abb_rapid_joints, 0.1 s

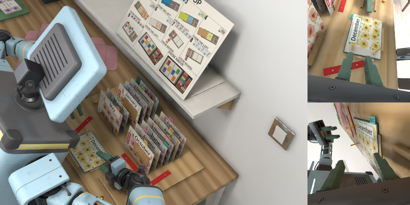R joints 127 65 -128 129 -8 31 -23, 331 -107 63, -16 95 -28, 3 -28 -96, 61. L joints 88 66 -61 141 97 -54 156, 346 118 94, 1 -73 -68, -100 -1 -1, 24. Torso joints 339. Base. Camera -156 -919 1380, 45 53 -72, 82 -56 10
T_ROB_R: MoveAbsJ [127.0,65.5,-127.6,129.4,-8.0,31.0,-23.0], vmax, fine, tool0;
T_ROB_R: g_MoveTo 60.7;
T_ROB_L: MoveAbsJ [88.1,66.5,-60.9,141.0,96.9,-54.3,156.4], vmax, fine, tool0;
T_ROB_L: g_MoveTo 24.3;
Set_torso [338.8];
Set_base [0.0,0.0,0.0];

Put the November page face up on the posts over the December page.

T_ROB_R: MoveAbsJ [127.2,75.1,-123.7,128.8,-16.4,39.5,-23.8], vmax, fine, tool0;
T_ROB_R: g_MoveTo 23.7;
T_ROB_L: MoveAbsJ [88.1,66.5,-60.9,141.1,96.9,-54.2,156.5], vmax, fine, tool0;
Set_base [-0.1,0.2,0.0];
